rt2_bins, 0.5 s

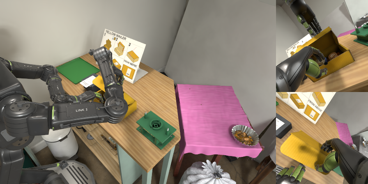R 505 -107 216, -26 0 -96, 96 -1 -26, 60, tips 15 9 125, 21 84 125, 4 85 125, -12 86 122, -26 83 111. L 410 -81 105, 48 -11 -87, -88 0 -48, 30, tips 15 -24 124, 24 -69 125, 6 -70 125, -10 -41 66, -22 -39 59. Base. Camera 20 -778 883, 54 52 -67, 69 -72 0

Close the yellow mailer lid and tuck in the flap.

0 125 129 110 127 119 128 94 128 128 128 128 128 128 128 128 128 128 128 128 128 128 128 112 218 154 111 87 118 174 128 128 128 128 128 128 128 128 128 128 128 128 128 128 128 128 128 128
